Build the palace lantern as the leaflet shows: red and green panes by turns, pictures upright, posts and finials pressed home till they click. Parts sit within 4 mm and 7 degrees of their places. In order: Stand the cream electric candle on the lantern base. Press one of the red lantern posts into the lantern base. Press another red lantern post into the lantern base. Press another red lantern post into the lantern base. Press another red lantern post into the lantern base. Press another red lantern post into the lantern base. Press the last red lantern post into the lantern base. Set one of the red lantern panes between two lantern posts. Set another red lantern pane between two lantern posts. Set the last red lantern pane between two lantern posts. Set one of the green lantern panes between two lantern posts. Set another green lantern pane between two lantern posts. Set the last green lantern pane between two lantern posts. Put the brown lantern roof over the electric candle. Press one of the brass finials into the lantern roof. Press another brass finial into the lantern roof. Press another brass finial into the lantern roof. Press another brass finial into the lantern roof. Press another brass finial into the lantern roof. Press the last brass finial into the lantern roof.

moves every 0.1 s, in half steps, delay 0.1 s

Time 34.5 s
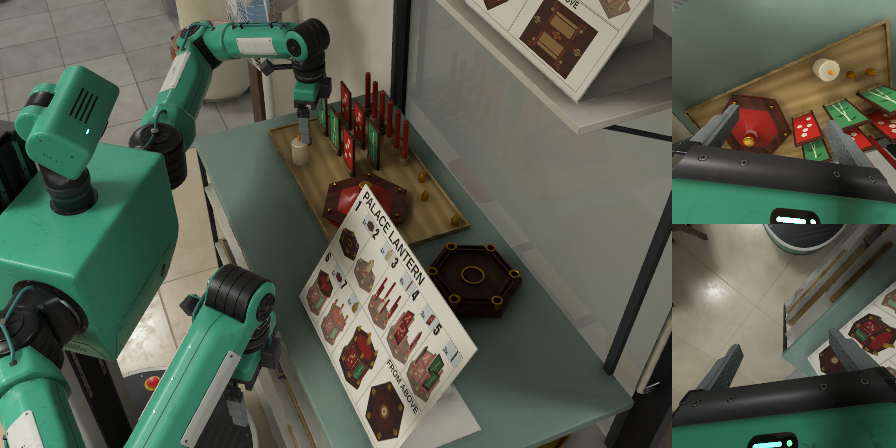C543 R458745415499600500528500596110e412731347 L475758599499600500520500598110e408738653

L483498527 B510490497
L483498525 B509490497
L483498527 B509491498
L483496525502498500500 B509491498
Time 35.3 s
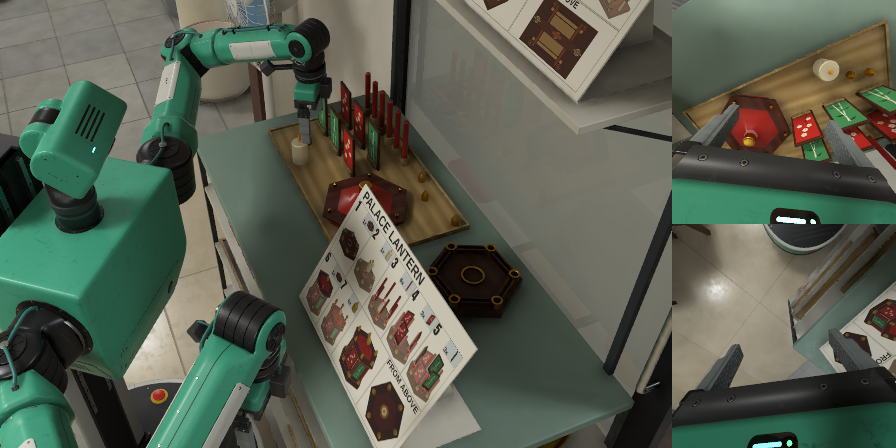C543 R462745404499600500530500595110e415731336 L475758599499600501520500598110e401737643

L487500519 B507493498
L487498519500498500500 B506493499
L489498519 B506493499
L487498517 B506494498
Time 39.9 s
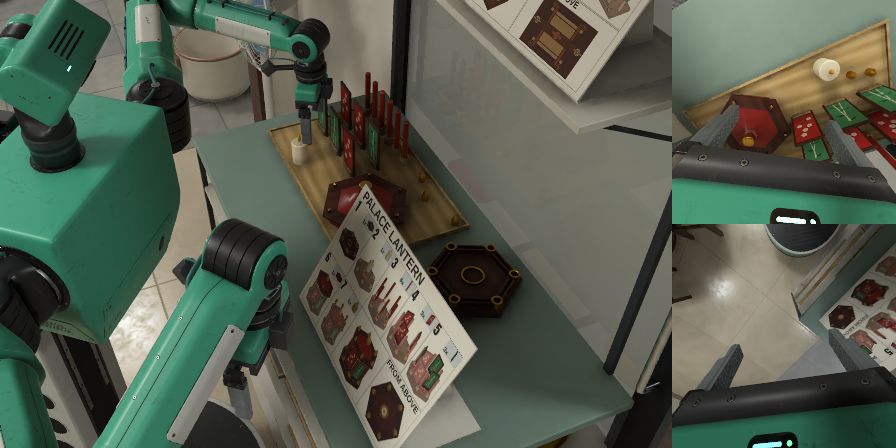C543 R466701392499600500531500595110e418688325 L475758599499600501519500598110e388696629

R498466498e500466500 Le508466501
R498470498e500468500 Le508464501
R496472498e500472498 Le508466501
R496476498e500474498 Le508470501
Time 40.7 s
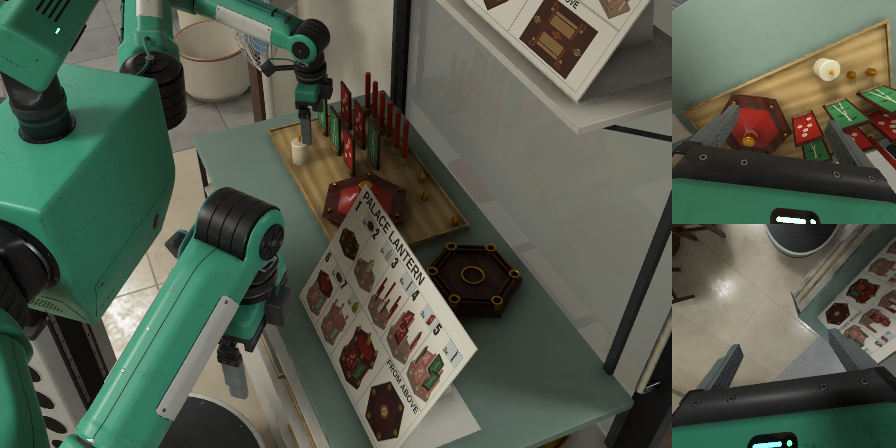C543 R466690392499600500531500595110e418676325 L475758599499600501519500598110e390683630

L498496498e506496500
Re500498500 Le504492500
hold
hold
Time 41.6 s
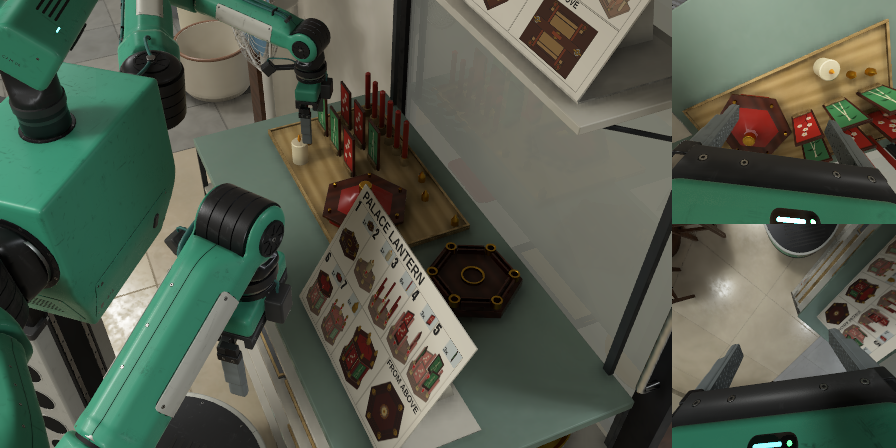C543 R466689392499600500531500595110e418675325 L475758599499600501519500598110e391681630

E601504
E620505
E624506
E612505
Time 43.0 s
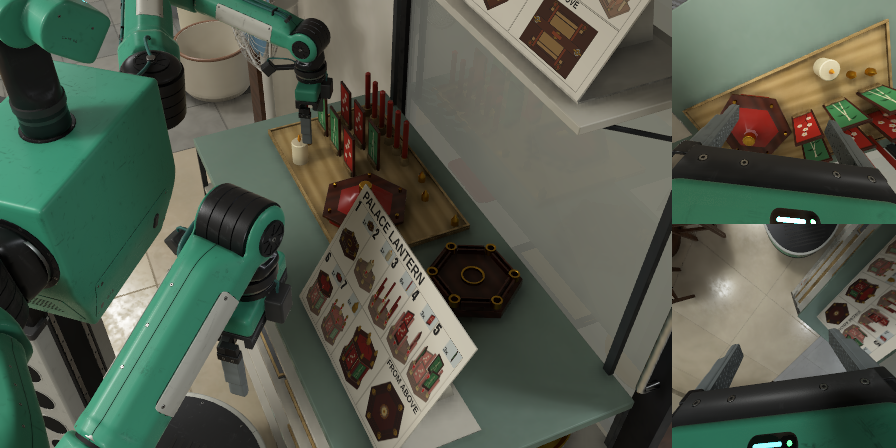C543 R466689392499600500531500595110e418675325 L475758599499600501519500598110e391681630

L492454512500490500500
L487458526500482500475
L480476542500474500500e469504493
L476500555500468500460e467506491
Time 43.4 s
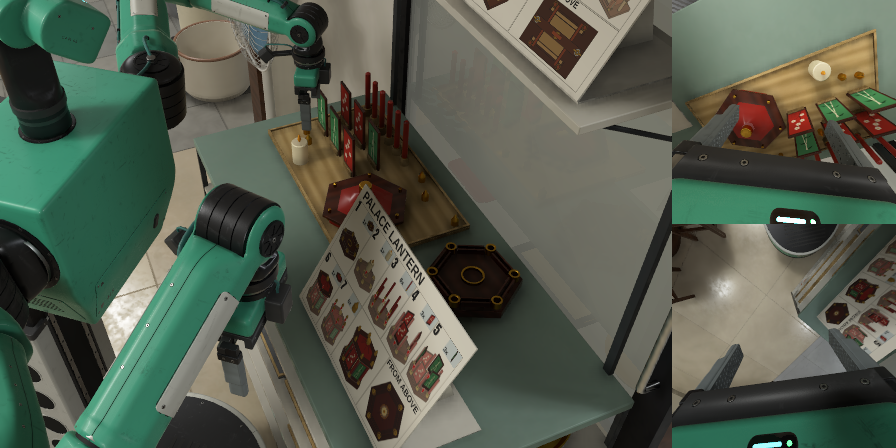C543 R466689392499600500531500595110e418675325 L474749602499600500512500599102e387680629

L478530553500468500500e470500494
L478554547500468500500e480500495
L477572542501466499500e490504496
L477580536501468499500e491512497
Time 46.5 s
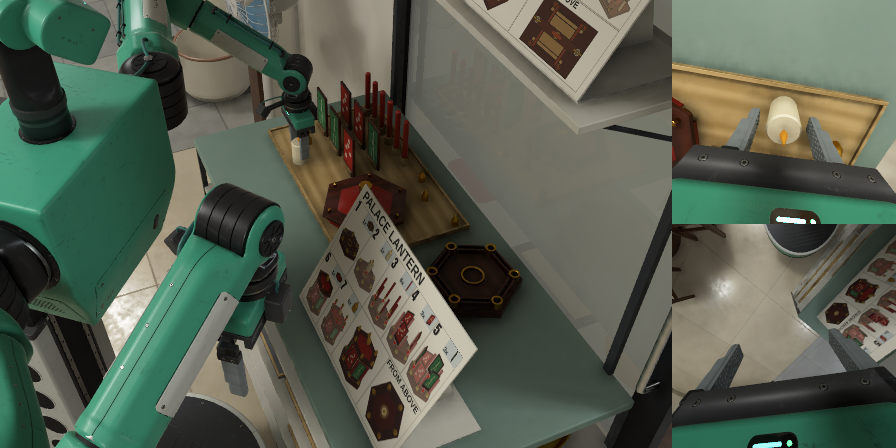C543 R466689392499600500531500595110e418675325 L465793621499600500463499593049e388687629

L499496499501500499490
L499496499500500500490
L497498500500500500490
hold
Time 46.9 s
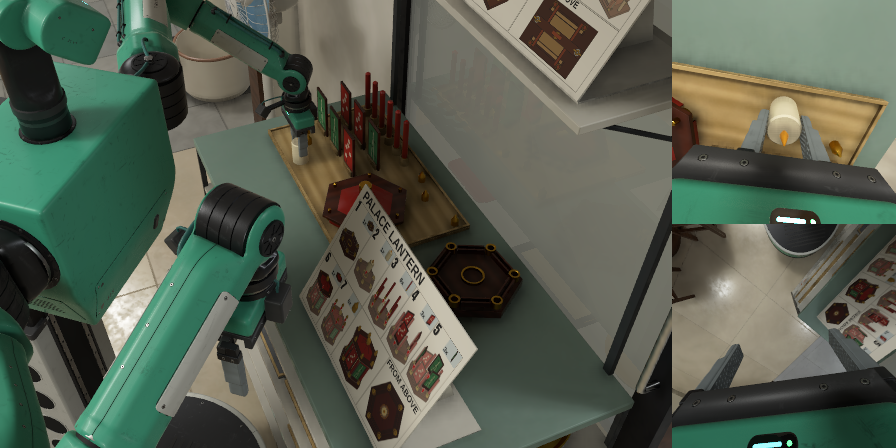C543 R466689392499600500531500595110e418675325 L465793621499600501463499593038e388687629

hold
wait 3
L500476497
L503454491
L515440473e496492499
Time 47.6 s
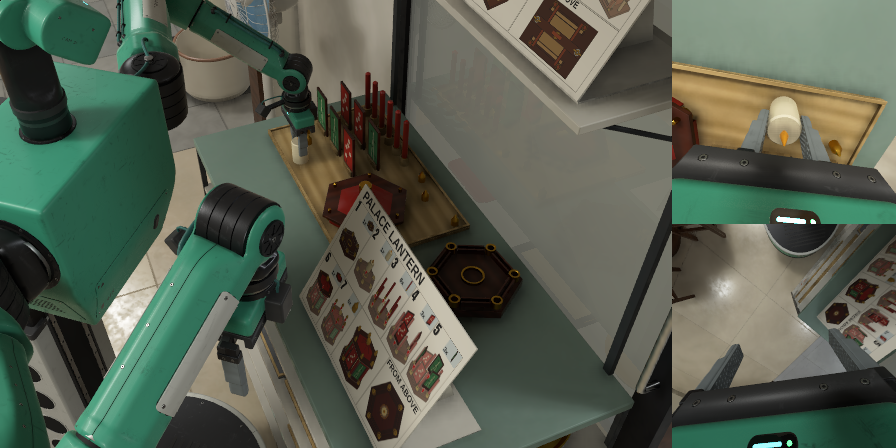C543 R466689393499600500531500595110e418675325 L465791621499600501463499593038e387687629

Re500500500 L534434452e513500504
L552442439e538504509
L561454431e560510509
L568462430
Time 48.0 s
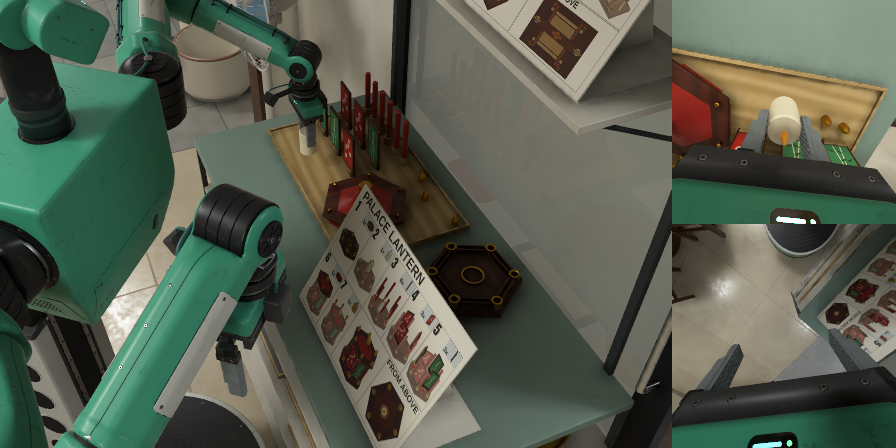C543 R465689392499600500531500595110e418675325 L472779612499600501462499593038e390686630

L571470430
L571474430
L575478428499500499500e596512500
L576482431
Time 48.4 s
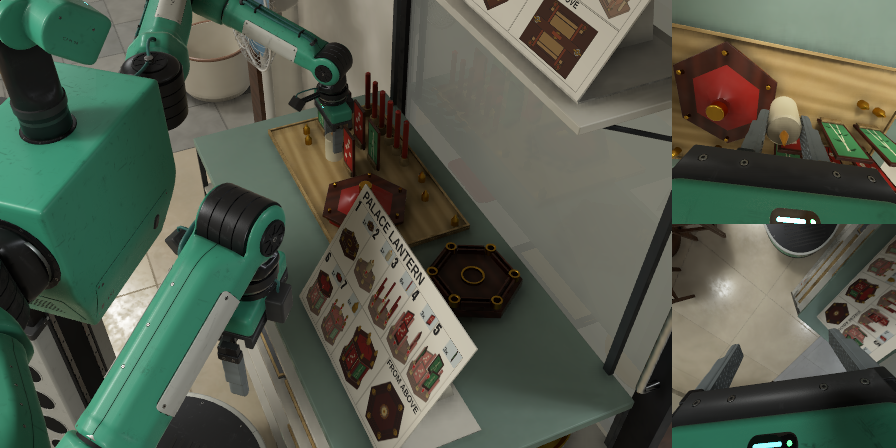C543 R466689393499600500531500595110e418675325 L489772597499600501462498593038e408687632

L576486431
L576490431
L577490430
L577492430
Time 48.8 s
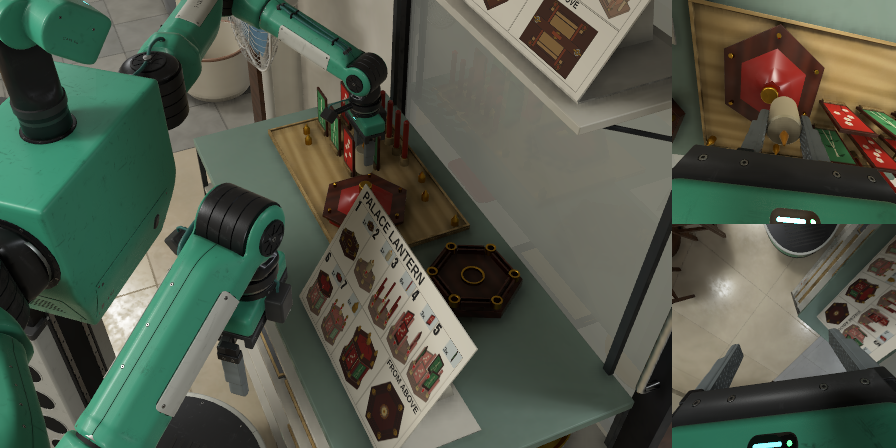C543 R466689392499600500531500595110e418675325 L506769582499600501462499593038e431688630

L575494428
L573498428
L571500427
L571500424499500499500e596498447
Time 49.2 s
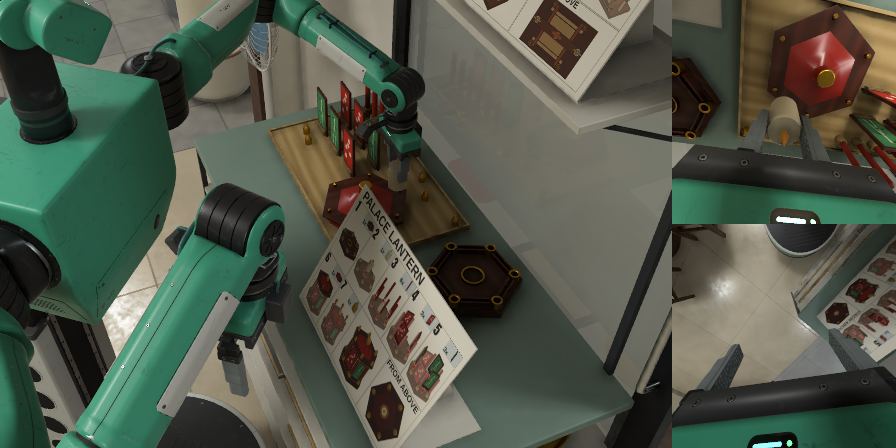C543 R466689392499600500531500595110e418675325 L523769567499600501462499593038e453689622

L571500421e591496440
L568502421e590500433
L564506420e585500429
L561508417e578508425
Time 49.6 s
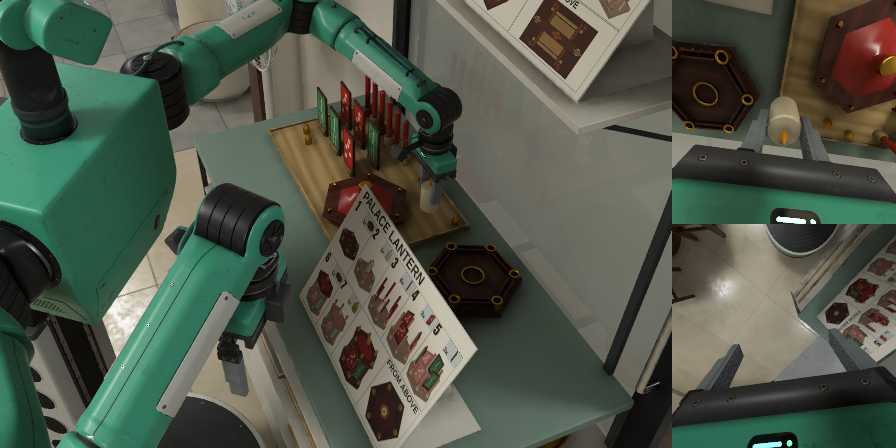C543 R466689392499600500531500595110e418675325 L540770550499600500462499593038e473688609

L557510413e572512423
L549516412e567514420
L545522414e564514417
Re503504503 L534536428
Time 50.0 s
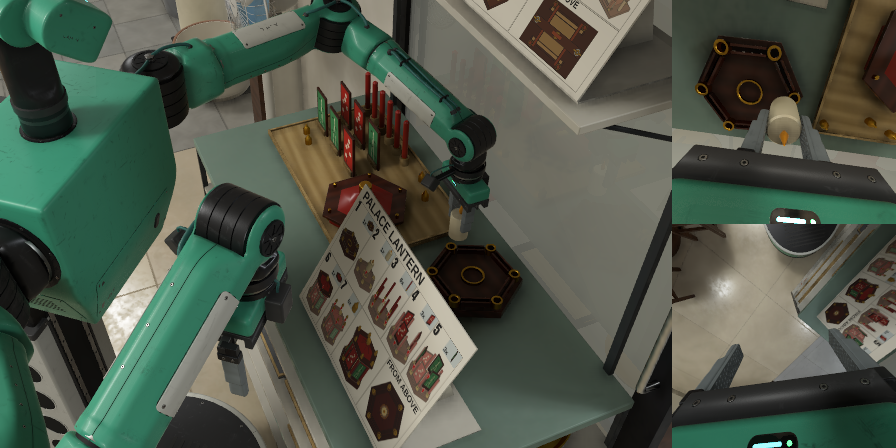C543 R466689392499600500531500595110e418674325 L553773531499600501462499593038e489690593

L522544447
L508542474
L498538496
L497520503
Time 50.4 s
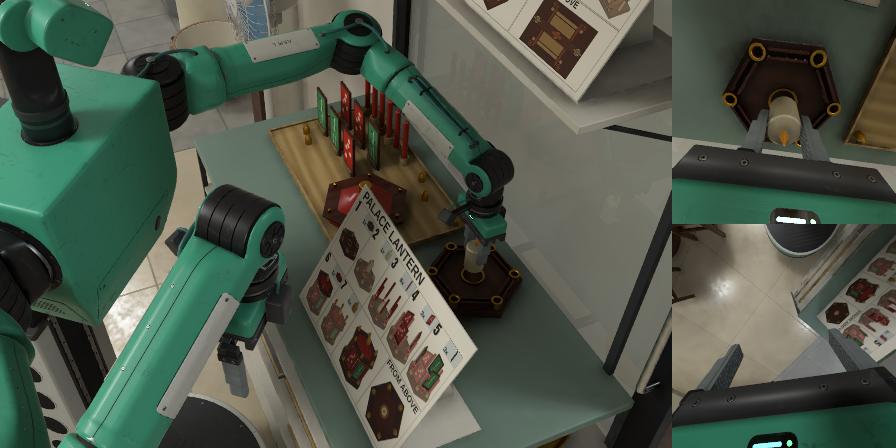C543 R466689392499600500531500595110e418674325 L559783520499600501462499593038e497694581

hold
hold
hold
L499500499
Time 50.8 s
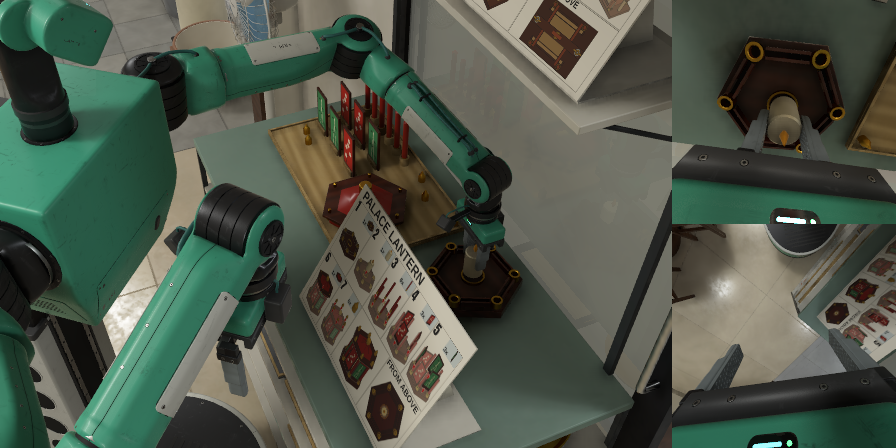C543 R466689392499600500531500595110e418674325 L559786520499600501462499593038e497695580

L499504499
L497506497
L499506499
L499506499
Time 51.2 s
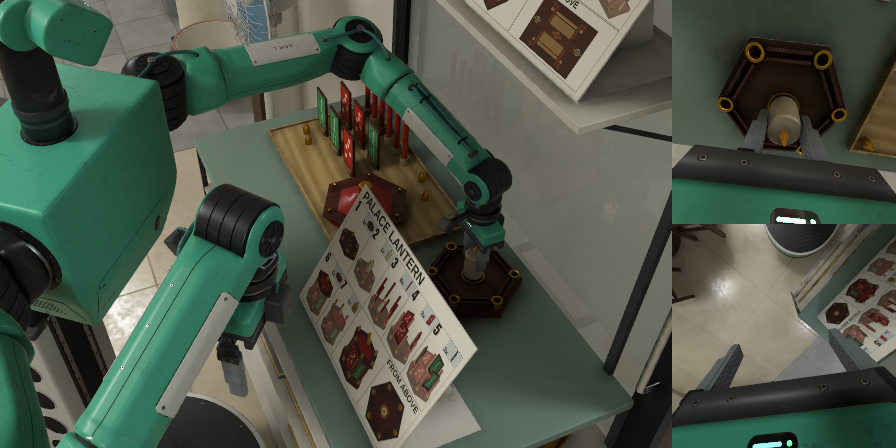C543 R466689392499600500531500595110e418674325 L559787519499600501462499593038e497696580

L499508499
L497508500
L497508500
L497510500
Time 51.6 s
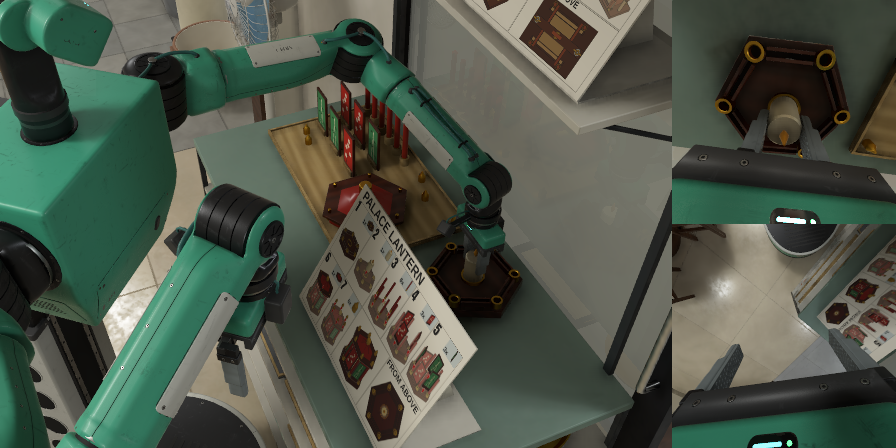C543 R466689392499600500531500595110e418674325 L559789519499600501462499593038e497697579

L499510499
L497508500
L500498500500500500500
L499498499
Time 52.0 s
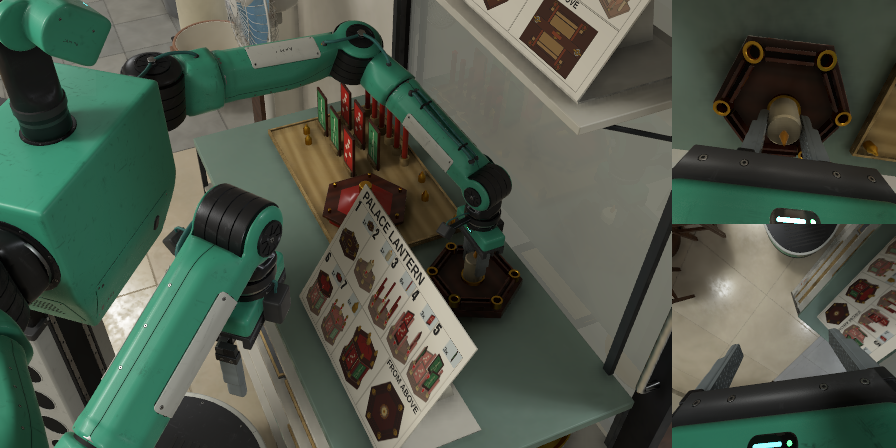C543 R465689392499600500531500595110e418674325 L559790519499600501462499593038e497698579

hold
hold
hold
hold
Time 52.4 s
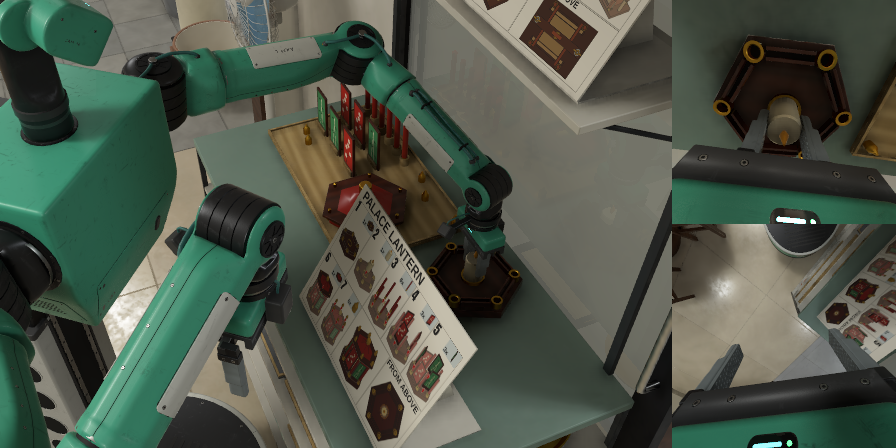C543 R466689392499600500531500595110e418674325 L559790519499600501462499593038e498698579

L497498500500500500520
L496500499
hold
hold
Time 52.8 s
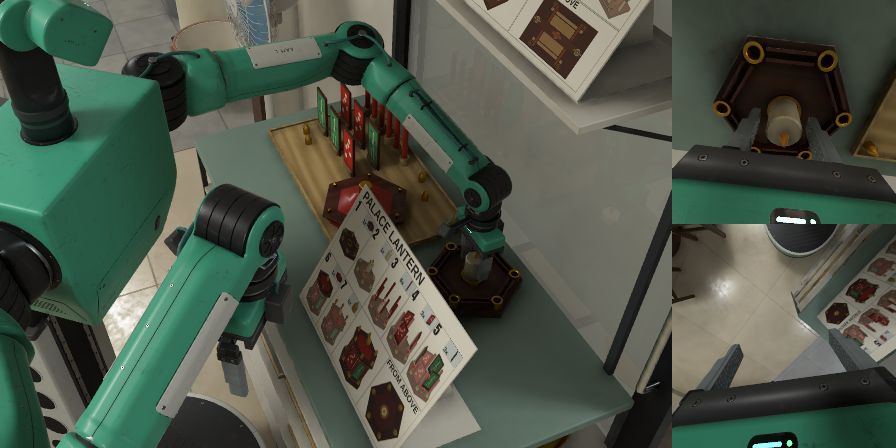C543 R466689392499600500531500595110e418674325 L559790519499600501462499593058e498698579

L499496501
L499482501
L497462500
L497436503
L497416509
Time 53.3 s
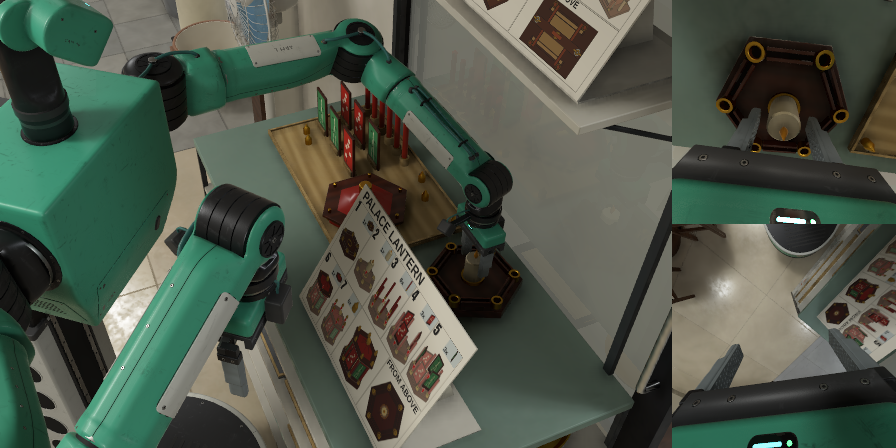C543 R466689392499600500531500595110e418674325 L559786519499600501462499593058e497696580

L491412530e481462535
L481426561e468468552
L475448586e457478564
L472466597499500501488e453486565
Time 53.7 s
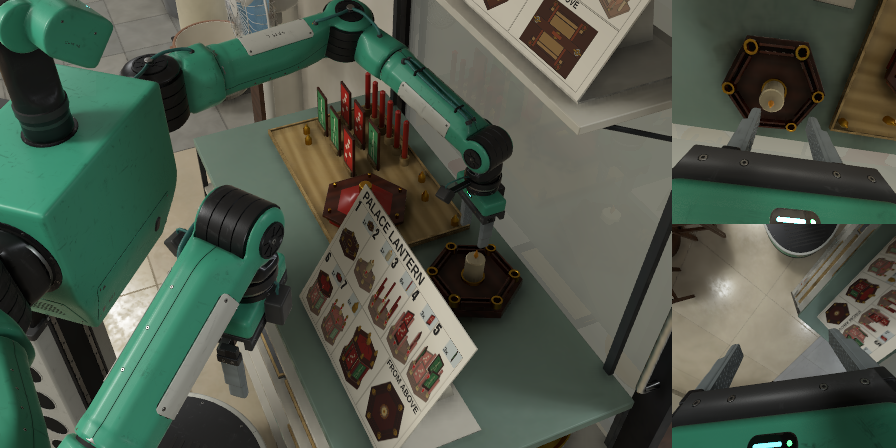C543 R466689392499600500531500595110e418674325 L557769526499600501462499593058e492689589

L471478601e446494564
L471482601500500500483e443494559
L467486603
L464488603500500500495
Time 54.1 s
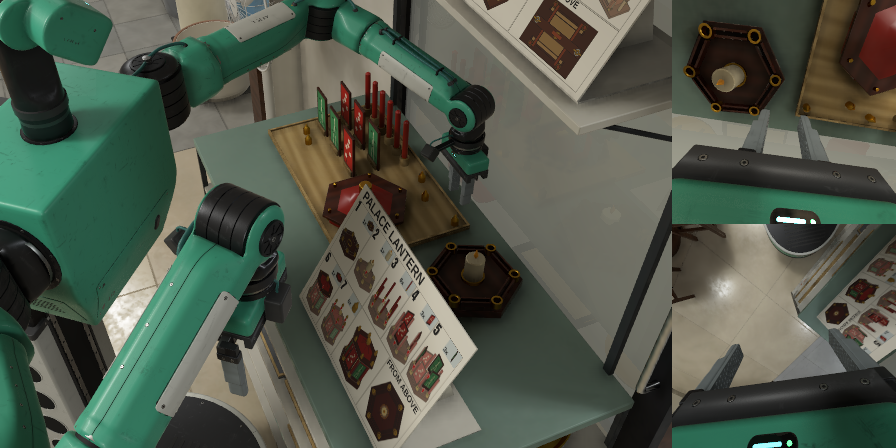C543 R466689392499600500531500595110e418674325 L551764548499600500462500593035e479686604

L467486600
L465486602
L465488599
L464488600
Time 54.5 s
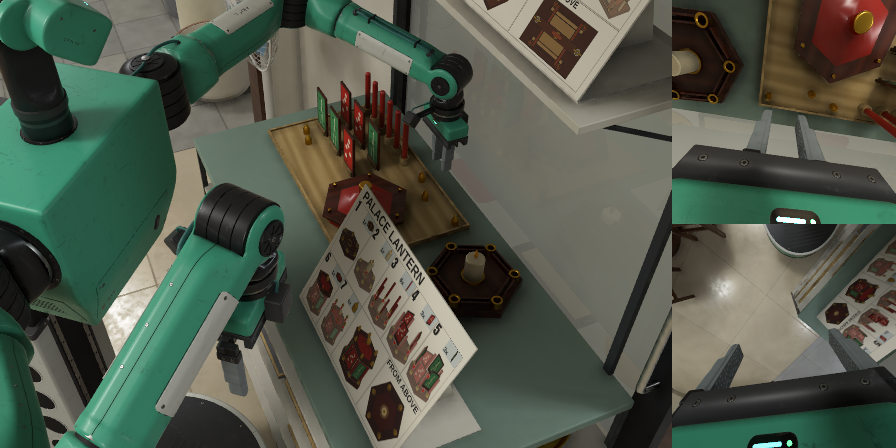C543 R466689392499600500531500595110e418674325 L544761571499600500462500593030e464687616

L465486599503500500500
L467486600
L465490602
L465494602
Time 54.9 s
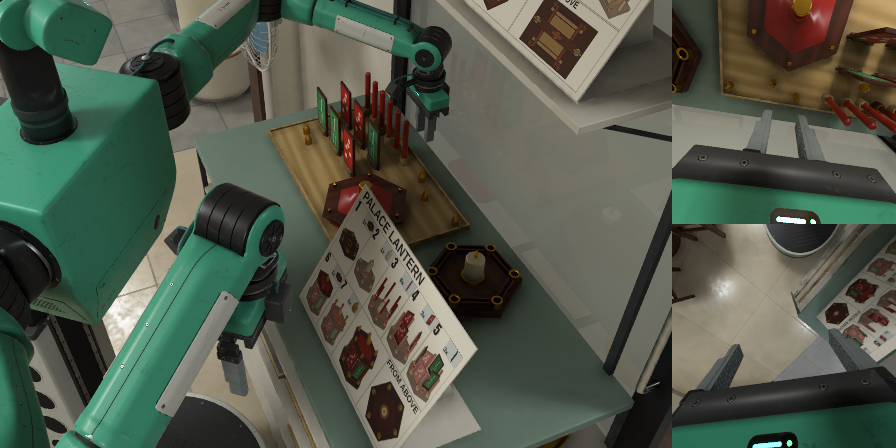C543 R466689392499600500531500595110e418674325 L536759593499600500462499593030e450688623

L469504594
L473518582
L482528554
L491534524
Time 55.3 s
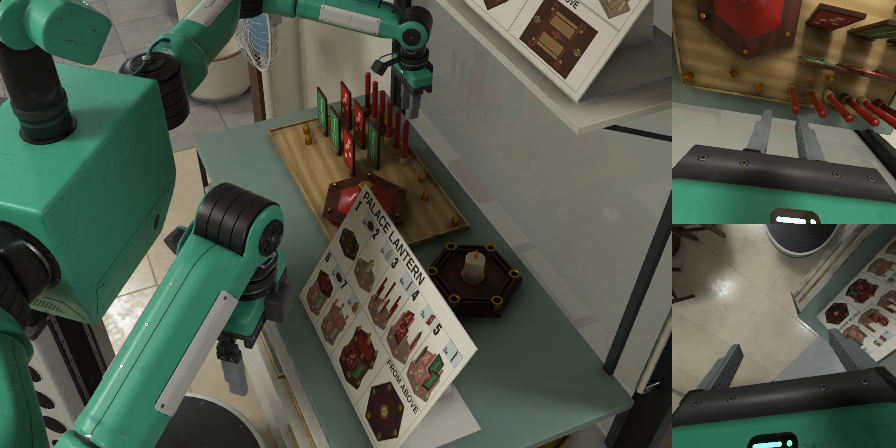C543 R466689393499600500531500595110e418674325 L530761614499600500463500593030e439688627

L496526504
hold
hold
hold
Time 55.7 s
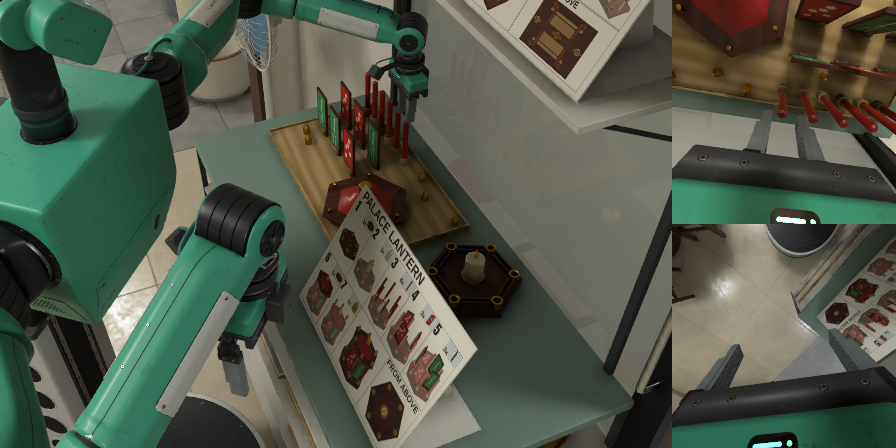C543 R466689392499600500531500595110e418675325 L529766618499600500462499593030e439688627

L499500499
L500512497
L498524496
L498536496
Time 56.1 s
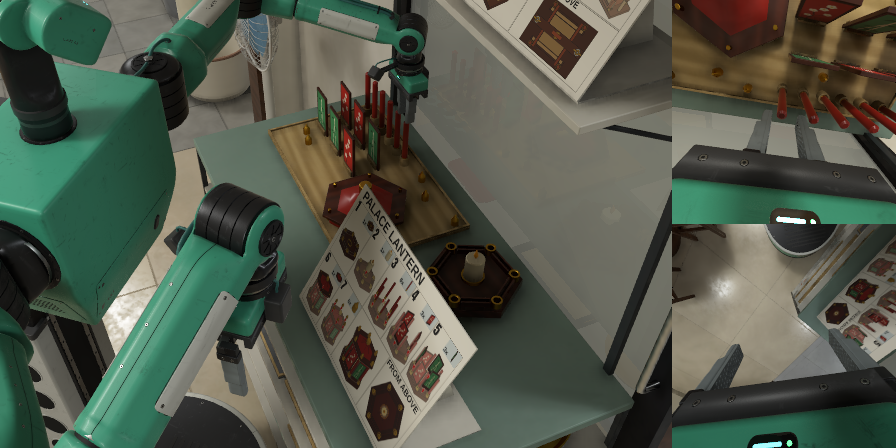C543 R466689392499600500531500595110e418674325 L529767617499600501462499593030e440688627

L497544497
L497548497
L499546499
L497538500
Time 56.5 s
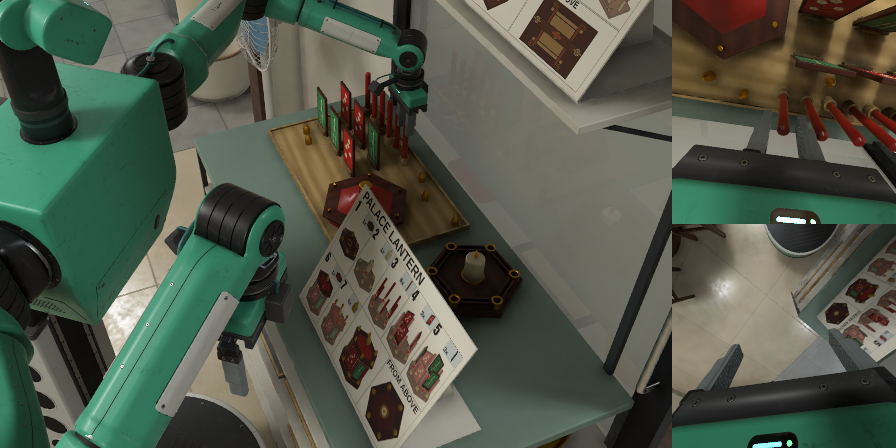C543 R466689392499600500531500595110e418674325 L529777617499600501462499593030e443689626

L497526500
L497510497
L497500497
hold
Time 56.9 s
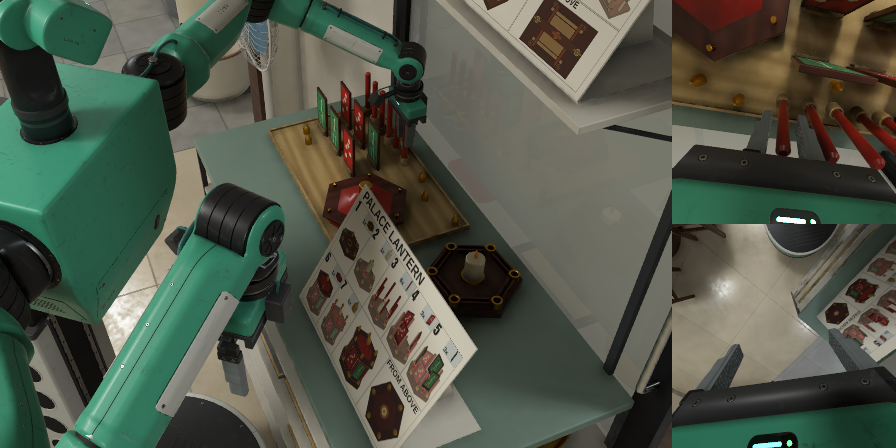C543 R466689392499600500531500595110e418674325 L529784617499600501462499593030e445689625

L497498500500500500470
hold
hold
hold
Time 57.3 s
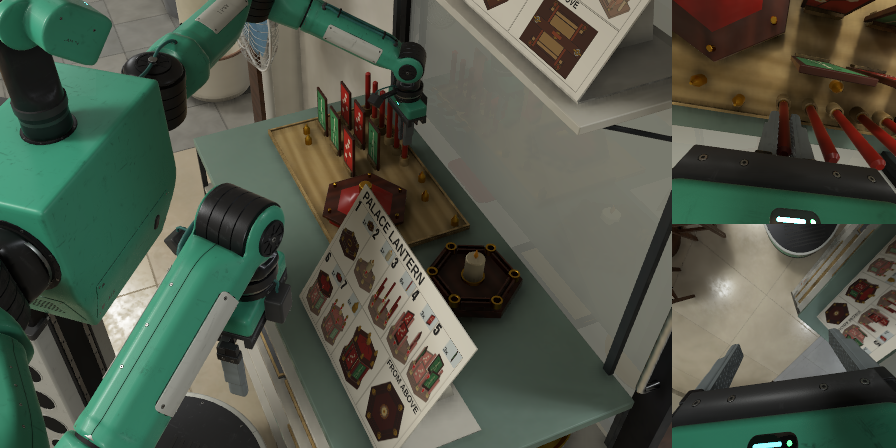C543 R466689392499600500531500595110e418674325 L529784617499600501462499593013e445689625

hold
hold
L499476499
L498454496
L502438489
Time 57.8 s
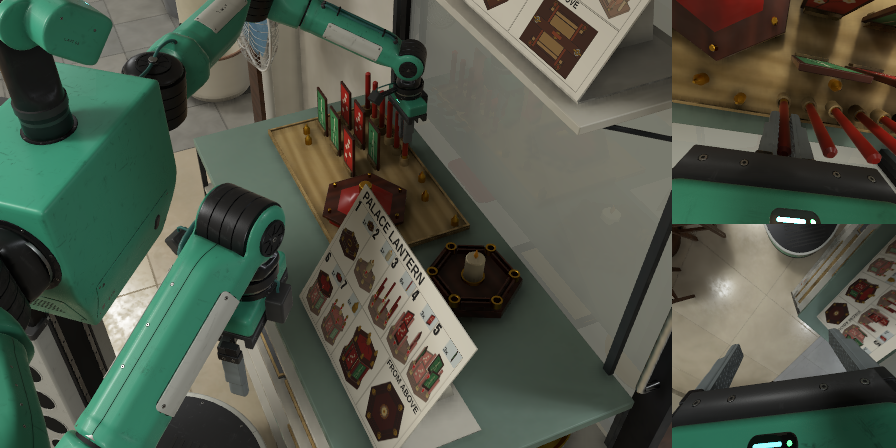C543 R466689393499600500531500595110e418674325 L529781617499600501462499593013e444689625

L512432476
L527446448
L541466424
L547480412e560498477
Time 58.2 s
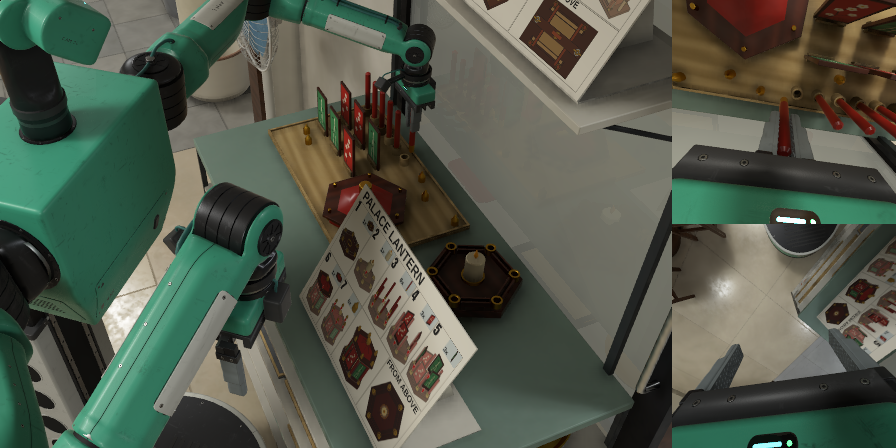C543 R465689392499600500531500595110e418674325 L534769609499600501462499593013e445689625

Re501500501 L545488408e564492470
L541492407499500499500
L541492407
L538494407
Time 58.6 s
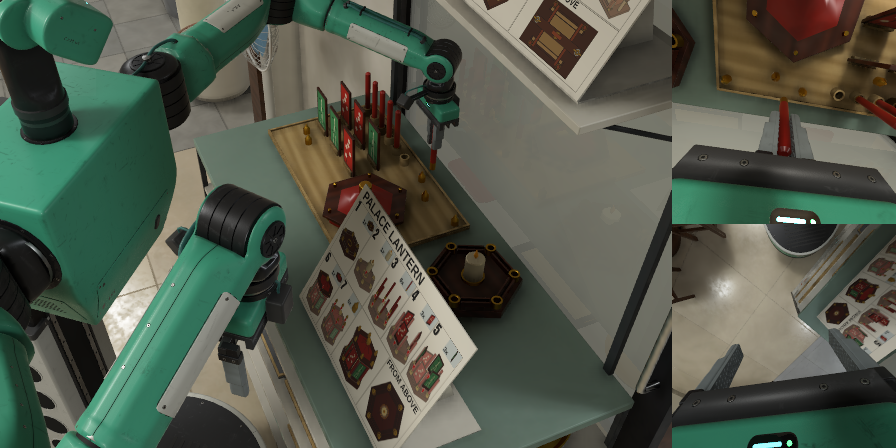C543 R466689392499600500531500595110e418674325 L544767589499600500462499593013e458688620

L539494405
L539494405e568496451
L538492404e568494448
L536490403e565496443
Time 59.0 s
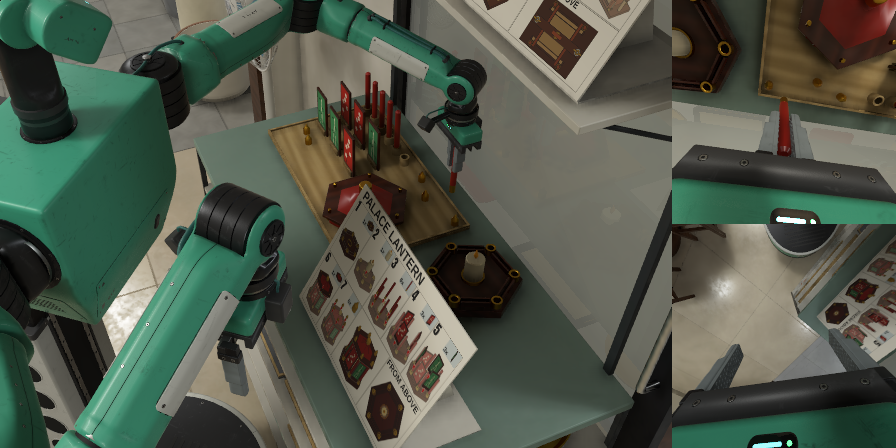C543 R466689392499600500531500595110e418674325 L554766568499600500462499593013e471687610

L536490405e563500438
L538490404e563498433
L538492404e561498429
L539492405
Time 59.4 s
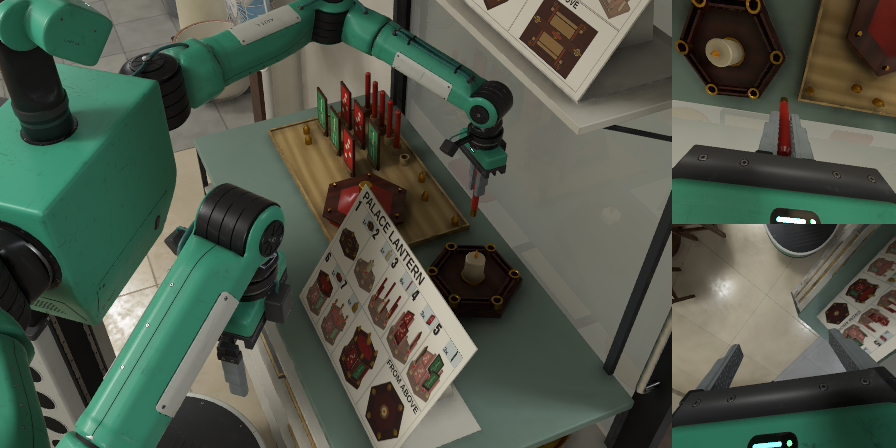C543 R466689392499600500531500595110e418674325 L563765548499600500462499593013e485686598

L542492405
L545498411
L547506418
L543522431
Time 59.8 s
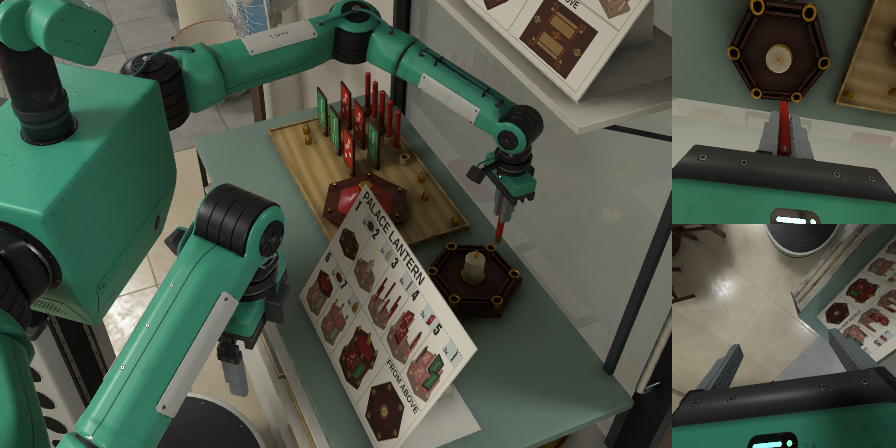C543 R466689392499600500531500595110e418674325 L573765527499600500462499593013e497687581

L537538449
L522540474e518520448
L505536491
L499518501
